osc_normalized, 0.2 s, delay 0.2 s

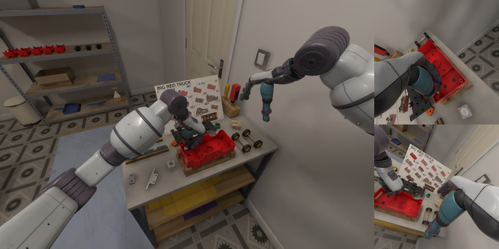R 681 -245 340, 0 0 -100, 96 29 0, 119, tips 21 -14 152, 30 130 154, 6 130 154. L 683 -3 114, -3 21 -98, -30 93 21, 0, tips 22 -46 152, 34 -67 154, 9 -66 154. Base. Camera 194 2 663, 76 2 -66, 2 -100 0

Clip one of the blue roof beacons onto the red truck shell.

[0.000, 0.000, 0.000, 0.000, 0.000, 0.000, -1.00, 0.000, 0.000, 0.000, 0.000, 0.000, 0.000, 0.000, 0.000, 0.000, 0.003, 0.003, -0.013, -0.007, 0.000, 0.000, 1.00, 0.000, 0.000, 0.000, 0.000, 0.000, 0.000, 0.000, 0.000, 0.000, 0.000, 0.000, 0.000]
